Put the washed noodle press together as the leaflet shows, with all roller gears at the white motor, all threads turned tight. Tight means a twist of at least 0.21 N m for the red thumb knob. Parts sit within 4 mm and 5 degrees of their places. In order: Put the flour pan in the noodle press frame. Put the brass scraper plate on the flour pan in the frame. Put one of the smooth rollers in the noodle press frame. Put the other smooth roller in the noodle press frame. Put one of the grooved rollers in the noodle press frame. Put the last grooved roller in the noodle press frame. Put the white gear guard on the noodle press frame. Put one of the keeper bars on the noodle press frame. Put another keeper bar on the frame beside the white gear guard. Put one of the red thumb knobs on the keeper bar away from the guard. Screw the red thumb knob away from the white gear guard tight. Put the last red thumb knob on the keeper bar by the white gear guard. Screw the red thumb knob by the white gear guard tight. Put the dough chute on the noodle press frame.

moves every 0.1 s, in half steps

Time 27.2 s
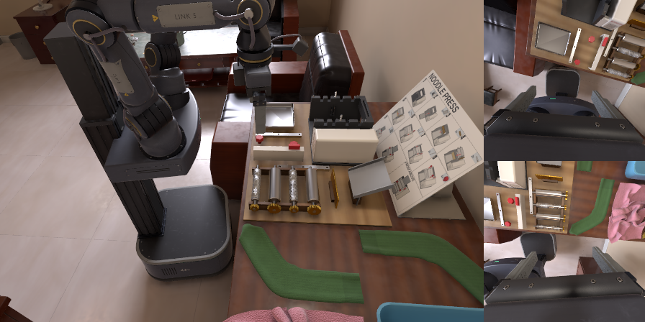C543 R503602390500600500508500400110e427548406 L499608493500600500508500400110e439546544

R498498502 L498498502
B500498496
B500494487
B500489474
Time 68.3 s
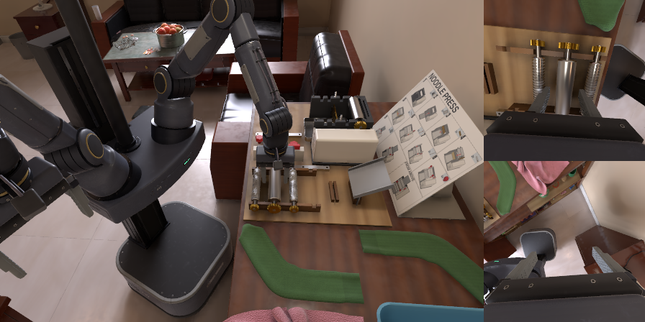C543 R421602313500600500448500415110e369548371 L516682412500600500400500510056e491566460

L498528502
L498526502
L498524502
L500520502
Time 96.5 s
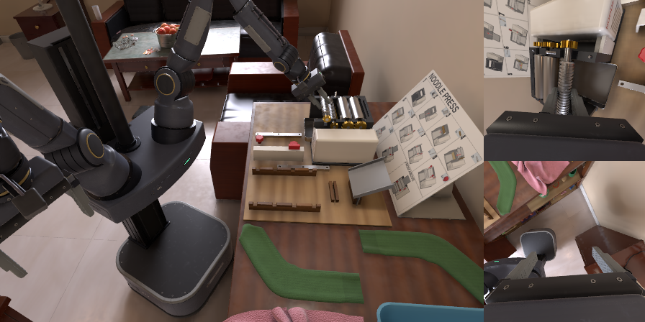C543 R422601313500600500448500415110e369548371 L568660483563577493423564508025e479555494

L498498500500500498500
hold
hold
hold
L496496500
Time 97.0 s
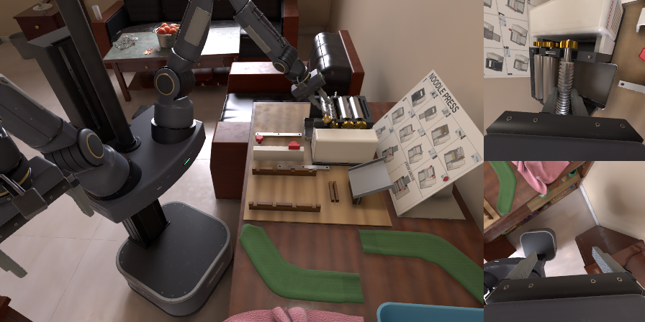C543 R422601313500600500448500415110e369548371 L568660483564577493424564508025e480555493

L496498498
L496502498
L498504500
L498506502
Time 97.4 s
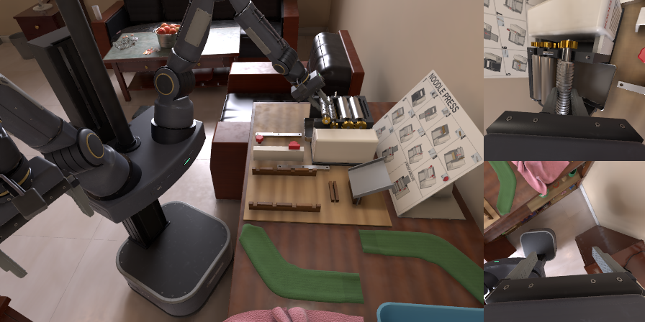C543 R422601313500600500448500415110e369548371 L568662482564577493424564508025e480556491

L498504500
L498504500
L498504502
L498506500
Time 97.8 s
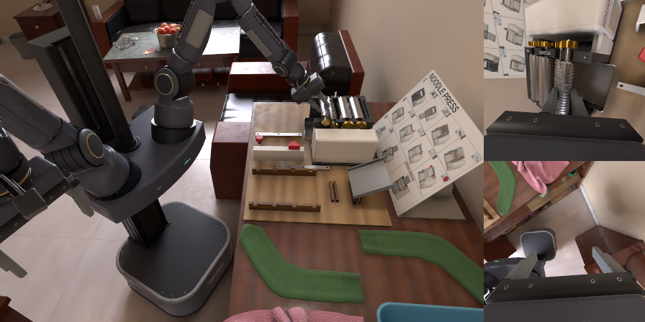C543 R422601313500600500448500415110e369548371 L568663482564577493424564508025e482556489

L496506500
L496504500
L498504500
L498506502
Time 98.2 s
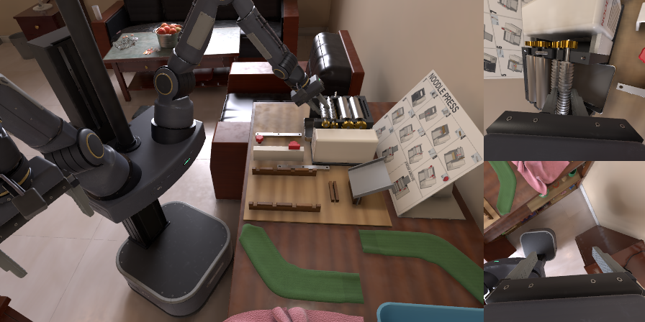C543 R422601313500600500448500415110e369548371 L568665482564577493424564508025e483557487

L496506502
L496504502
L496504500
L496502500
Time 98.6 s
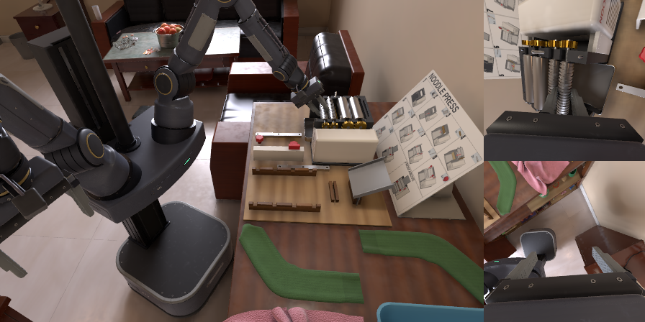C543 R422601313500600500448500415110e369548371 L568667482564577493424564508025e485558486

hold
hold
L498496500500500500500
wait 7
L498498500500500500510
L498498500500500500506
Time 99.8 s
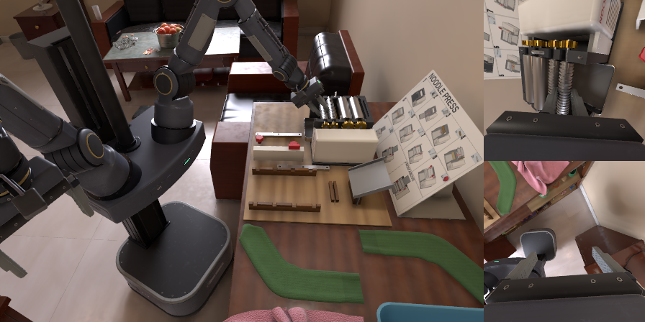C543 R422601313500600500448500415110e369548371 L568667482564577493424564508025e485558486

hold
hold
L494496503
L480482504
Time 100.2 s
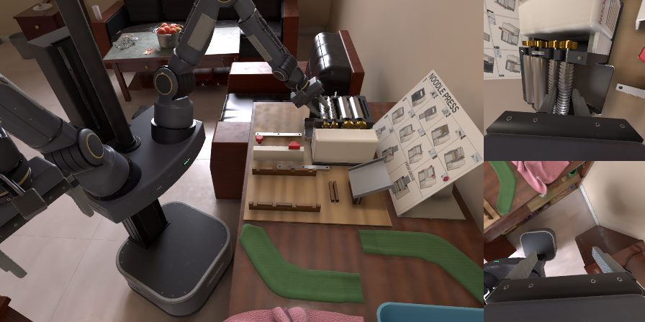C543 R422602313500600500448500415110e369548371 L567667482564577493424564508031e485558486

L464468499500496502500
L451470486501482508500
L442482475501466516517
L435494468498450522500
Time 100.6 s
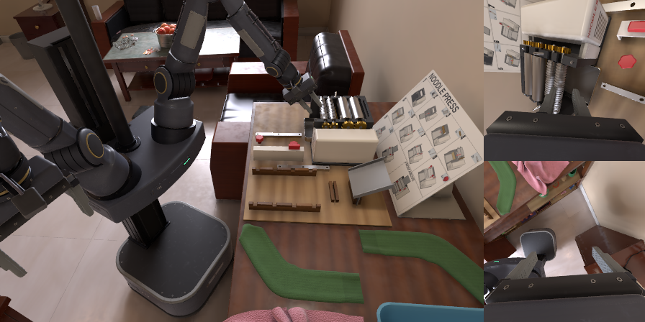C543 R421601313500600500448500415110e369548371 L558662479559580501420559498031e475552479

L431500466496440526500
L428506462493434529500
L433508464490432527500e483504441
L435512464486432527500e492508455
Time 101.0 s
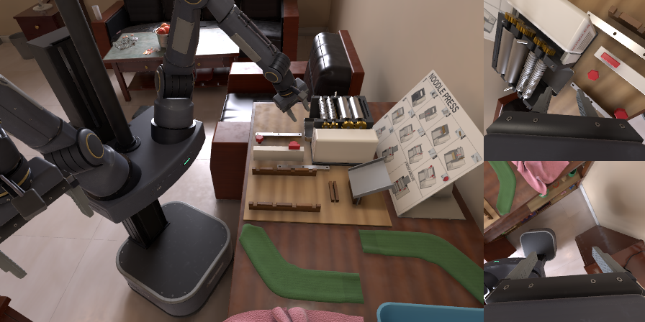C543 R422602313500600500448500415110e369548371 L543662472537591520420542457048e469551464

L434516460482432526500e499508470
L436518457478432522500
L438520459478434518500
L436522457475436516500
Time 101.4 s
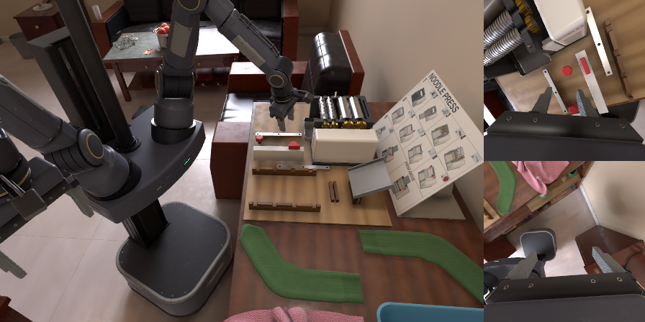C543 R422602313500600500448500415110e369548371 L530666463512598518447522418048e468552460

L433526452473434514500
L444528455475444508500
L455530464480456506500
L472532480488474503500
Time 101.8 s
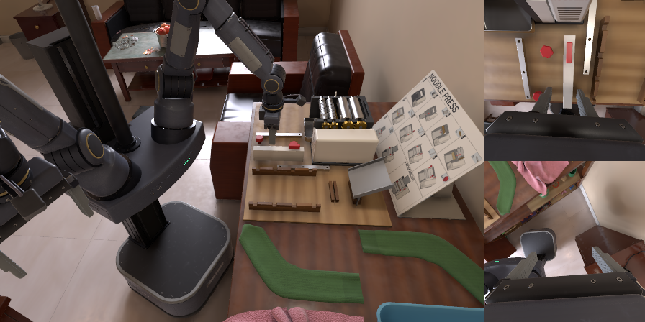C543 R421602313500600500448500415110e369548371 L517673453500600503486503401048e469553459

L487532493494490501500
L496520500
hold
hold
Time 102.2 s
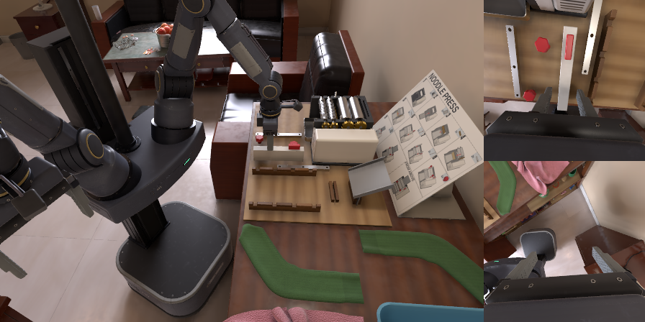C543 R422602313500600500448500415110e369548371 L516677452500600500491500400048e471554459

L498498500
L498500500
L500510502
L500520502
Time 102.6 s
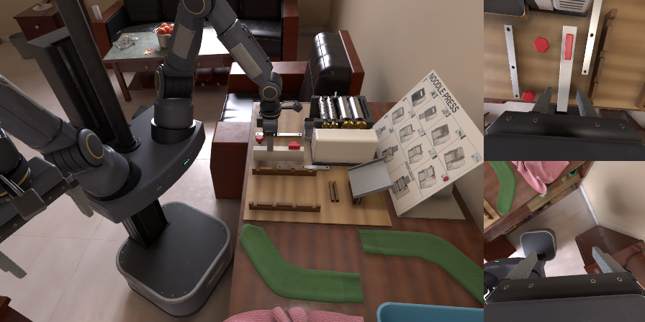C543 R421602313500600500448500415110e369548371 L516679452500600500490500400048e472555458

L498524502
L498524502
L498522502
L500518502
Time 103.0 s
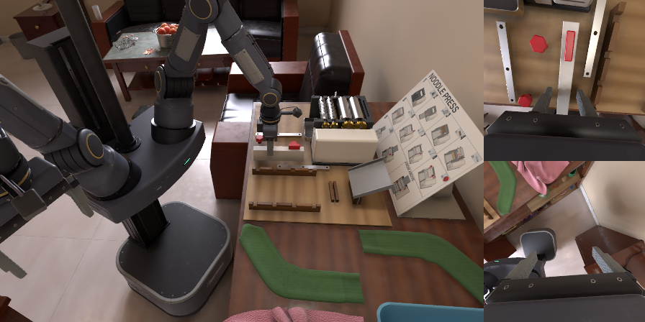C543 R422602313500600500448500415110e369548371 L516684452500600500490500400048e476557457

L498512502
hold
hold
L500498500500500500464
hold
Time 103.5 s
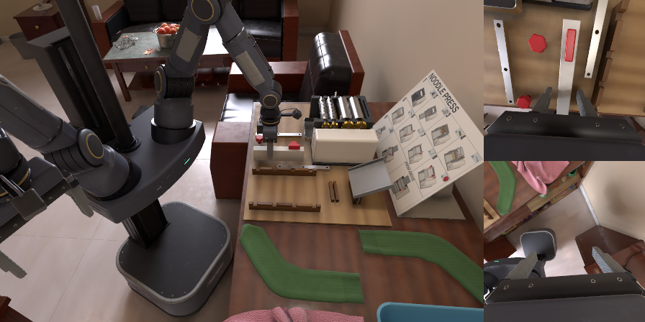C543 R421602313500600500448500415110e369548371 L516685452500600500490500400048e477558456

hold
L498498502
hold
hold
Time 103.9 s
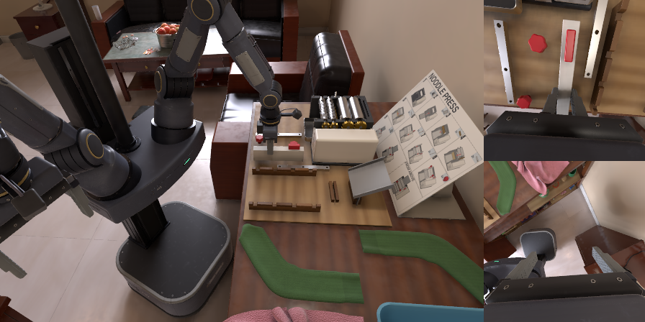C543 R422602313500600500448500415110e369548371 L516685452500600500490500400024e477558456

L500496502
L500484502
L500472500
L498466500
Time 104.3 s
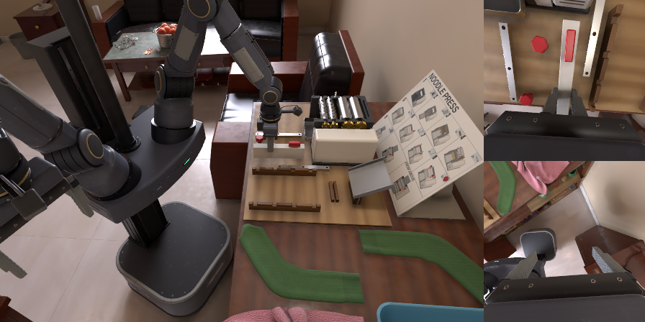C543 R422602313500600500448500415110e369548371 L516681452500600500490500400024e475556457

L498466502
L498478502
hold
hold
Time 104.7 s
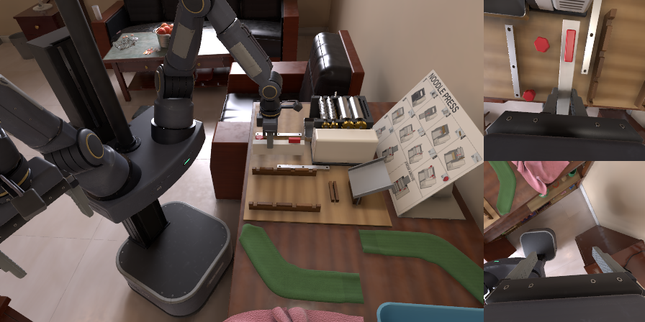C543 R422602313500600500448500415110e369548371 L516677452500600500490500400024e472554459

L504472504
L510442503e467480515
L514414503e454472526
L520398504500502500500e453474536
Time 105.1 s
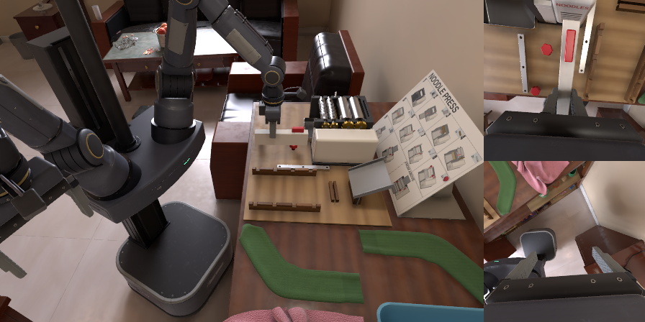C543 R421602313500600500448500415110e369548371 L518663452500600500490500400024e465550463

L535394505
L549404508
L569426510
L591448512
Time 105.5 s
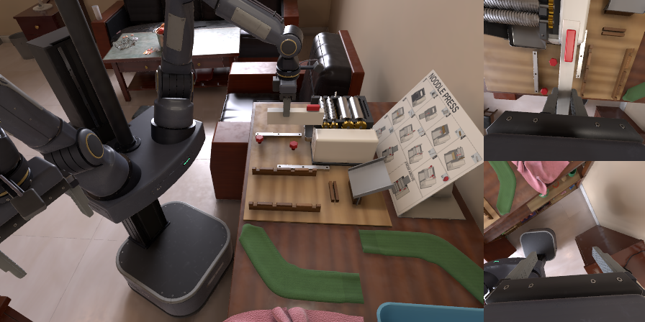C543 R421602313500600500448500415110e369548371 L529645453500600500490500401024e462548468

L606476513
L614494514
L614508516
L612514516
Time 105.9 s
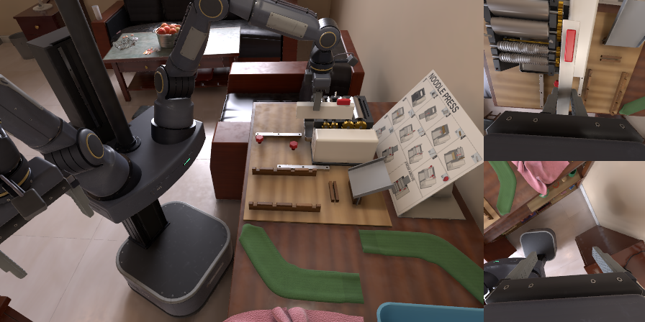C543 R422602313500600500448500415110e369548371 L556643456499600500490500401024e480558461

L604518513
L587520510
L557524507
L526528504
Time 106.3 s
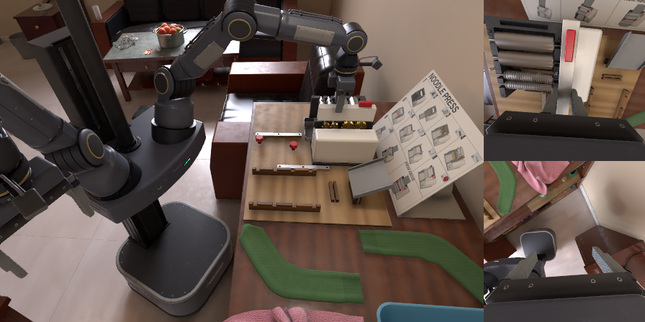C543 R422602313500600500448500415110e368548371 L572649458499600500490500401024e495571460

L506520501
L500508502
L498502502
hold
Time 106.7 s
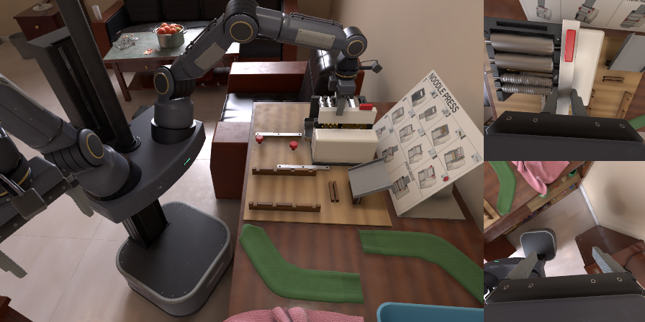C543 R422601313500600500448500415110e368548371 L573651458500600500490500401024e497573460

hold
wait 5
L496498500
hold
L498502500
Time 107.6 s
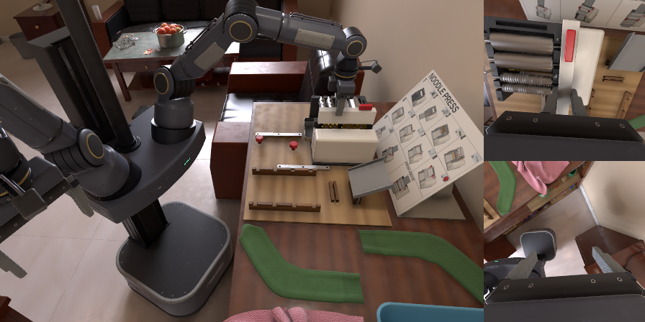C543 R422602313500600500448500415110e369548371 L572651458500600500490500401024e496572460

L498506502
L498510502
L498510502e501506490
L498510500
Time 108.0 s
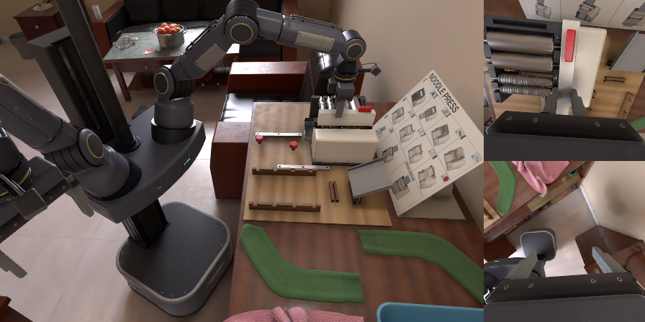C543 R422601313500600500448500415110e369548371 L572653458500600500490500401024e497573459

L498508500
L498508500
L498508502
L498510502
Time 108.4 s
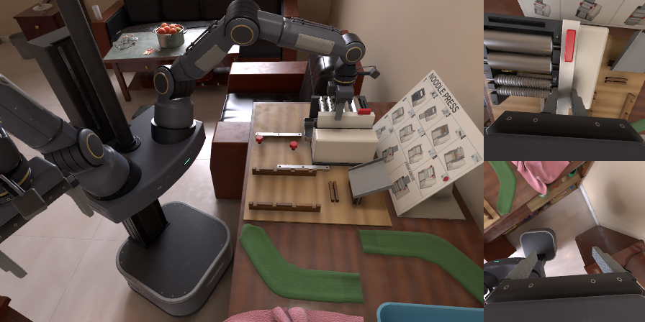C543 R422602313500600500448500415110e368548371 L572656458500600500490500401024e497574458

L498510500
L500508500
L500508500
L498508502
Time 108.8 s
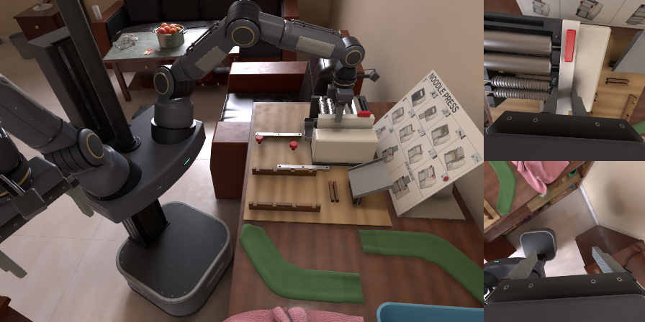C543 R422601313500600500448500415110e368548371 L572658458500600500490500401024e498575458

L496510502
L498510502
L498510500
L500508500500502498500
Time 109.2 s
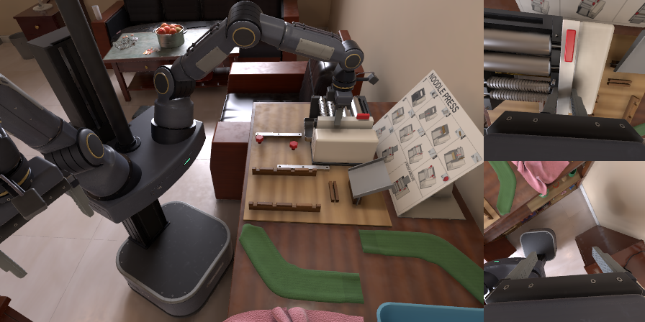C543 R422601313500600500448500415110e368548371 L572660458500600500490500401024e498575458

L498508500
L498508502500500500500
L498508502
L498506502
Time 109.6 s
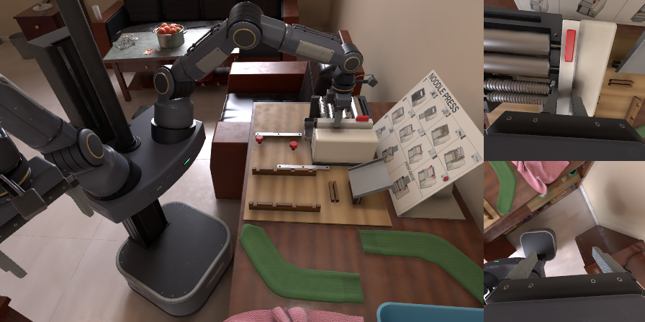C543 R422601313500600500448500415110e368548371 L572662458500600500489500401024e499576458

hold
L498498502
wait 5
L500498500500500500510
hold
hold
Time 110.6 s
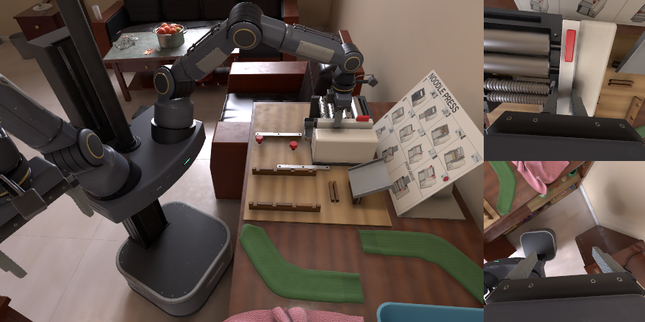C543 R422601313500600500448500415110e368548371 L572662458500600500489500401024e499576458

hold
hold
hold
L498496502
L496478502
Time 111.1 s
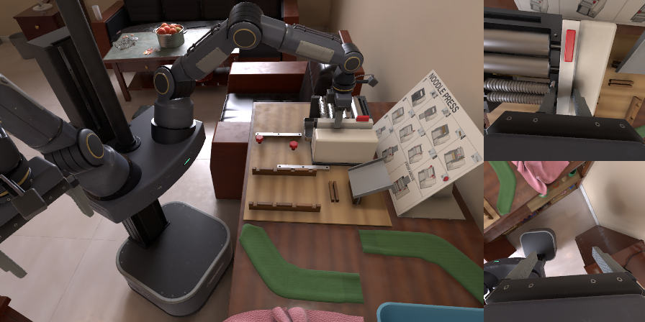C543 R422602313500600500448500415110e368548371 L572662458500600500489500401034e499576458

L490456505
L473452512
L452462524500500500504
L427480537
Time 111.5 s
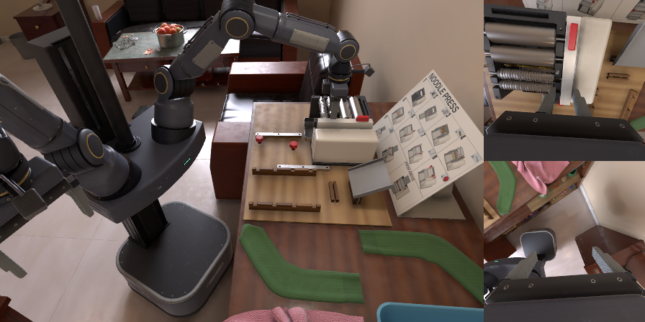C543 R422602313500600500448500415110e368548371 L567654461500600500489500401034e493568460

L408498548
L398518551
L402534551e450458527
L410552546
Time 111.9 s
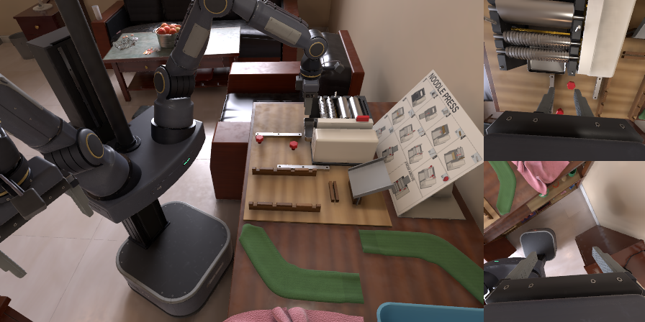C543 R421601313500600500448500415110e369548371 L547657471500600500489500401038e480556467

L415566542
L419576541
L425578539
L433576534
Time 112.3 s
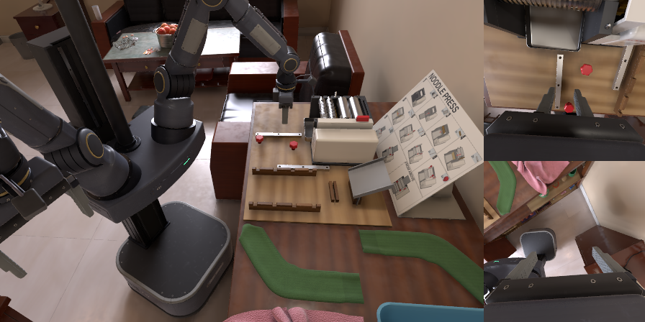C543 R422602313500600500448500415110e369548371 L529673480500600500489500401038e479555472

L446570527
L464558519
L485544509
L496522502
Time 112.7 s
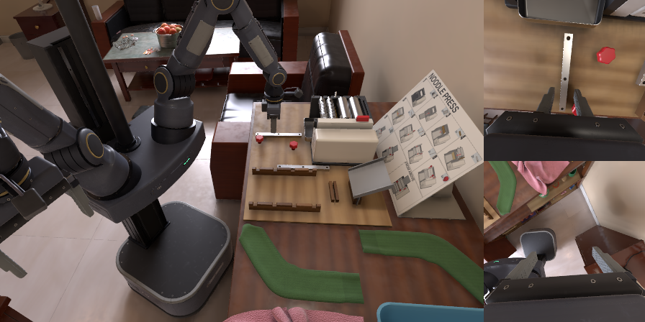C543 R422601313500600500448500415110e369548371 L521686484500600500489500401038e485559474

L498506502500498500500
hold
hold
L498514500
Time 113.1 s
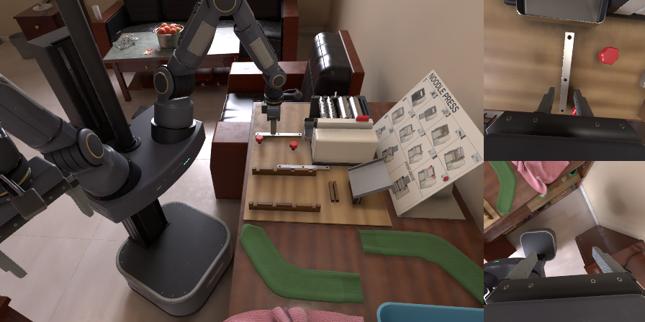C543 R422601313500600500448500415110e369548371 L521687484500600500490500401038e486559474

L498528500
L498532500
L500526500
L500516500
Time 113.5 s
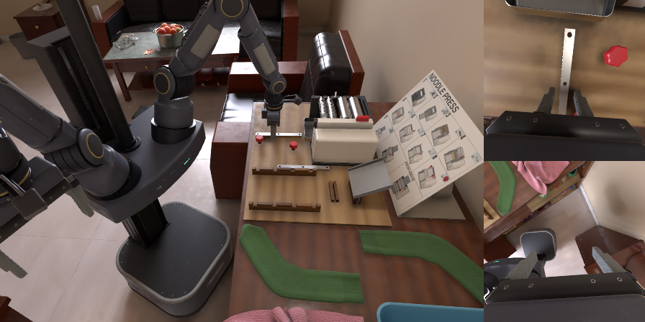C543 R422602313500600500448500415110e369548371 L521693484500600500490500401038e491563474

hold
hold
L498498502500500500469
hold
hold
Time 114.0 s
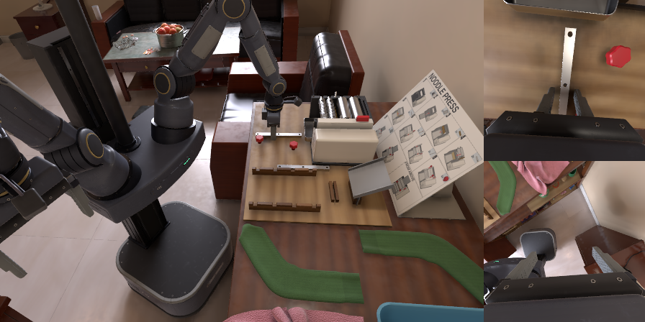C543 R422601313500600500448500415110e369548371 L521694484500600500490500401038e492564474

hold
hold
hold
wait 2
L498496500
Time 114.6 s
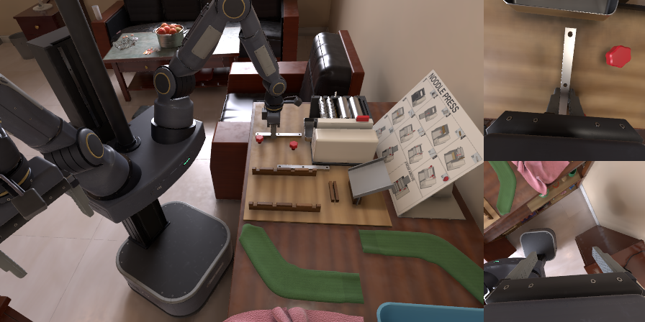C543 R422601313500600500448500415110e369548371 L521694484500600500490500401015e492564474

L498484500
L498470500
L498464502
L498466500
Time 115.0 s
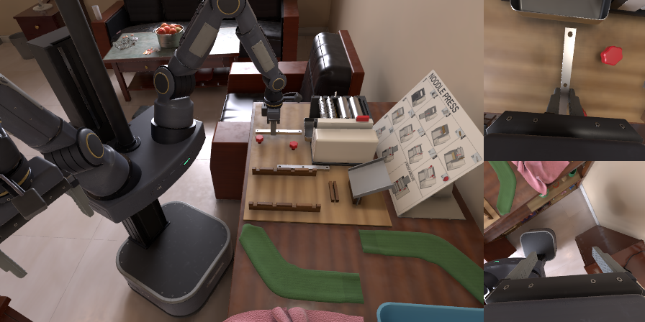C543 R422601313500600500448500415110e369548371 L521689484500600500490500401015e487560474

L500480500
hold
hold
hold
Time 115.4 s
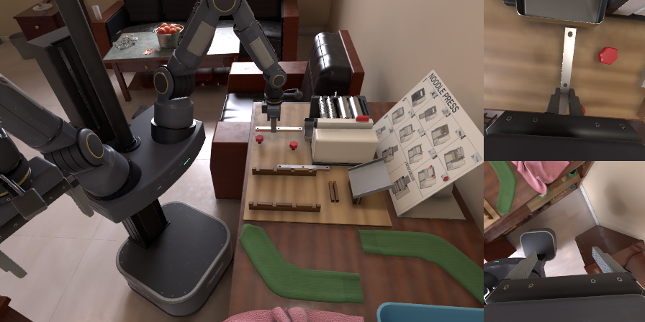C543 R422602313500600500448500415110e369548371 L521687484500600500490500401015e486559474

L502474504
L508446505e462476499
L519420508e450468504
L531406509e449468513
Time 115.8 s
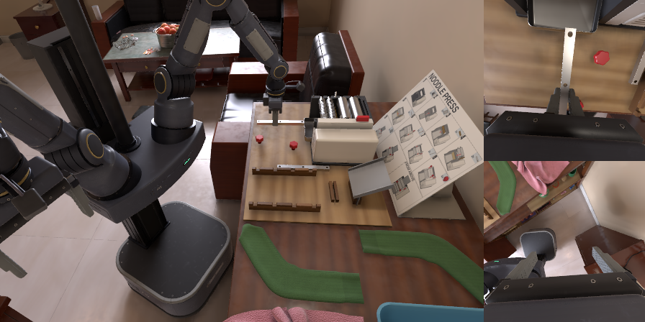C543 R422602313500600500448500415110e369548371 L524676485500600500490500401015e479554475

L548404516e465478515
L564416522500500500500e491496509
L581436529e522512500
L593454532e548528494
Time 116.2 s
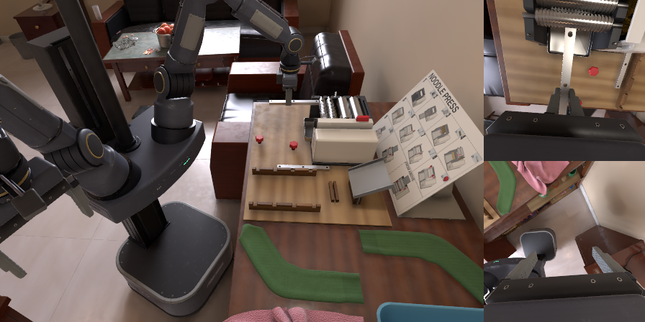C543 R421602313500600500448500415110e369548371 L535659488500600500490500401015e476553477

L601472533e565542490
L603482535e574552495
L603488535e576558501
L603488535e577566509
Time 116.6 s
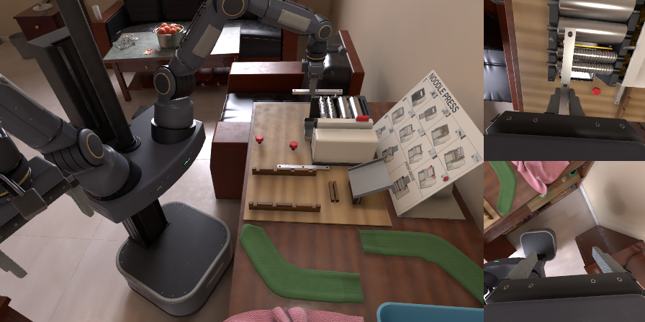C543 R422601313500600500448500415110e369548371 L557654495499600500490500401015e491564476

L591490530e566566514
L572494524e552558516
L543504514e533540511
L517514509500502498500e516522505
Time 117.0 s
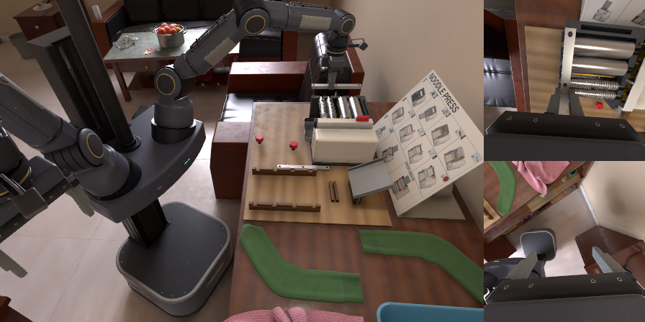C543 R422601313500600500448500415110e368548371 L576653501499600500490500401015e503576479

L504514502
L500508500500500498500
hold
hold
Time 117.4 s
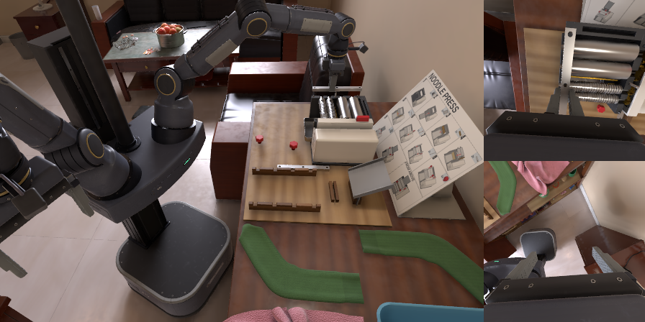C543 R422601313500600500448500415110e368548371 L577655502500600500489500401015e504577479

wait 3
L498500502
L498504502
L498506500
L498506500
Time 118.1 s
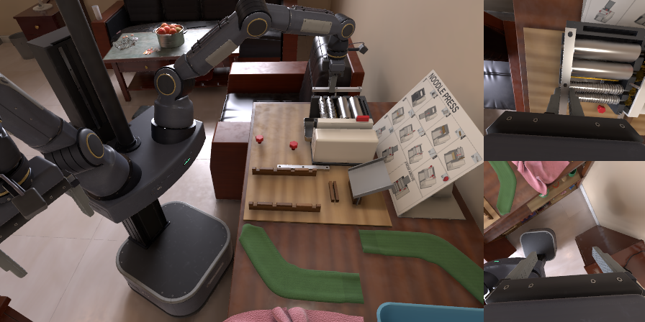C543 R422601313500600500448500415110e369548371 L577657502500600500489500401015e504577479

L498508500
L498508500
L498508500
L498508502
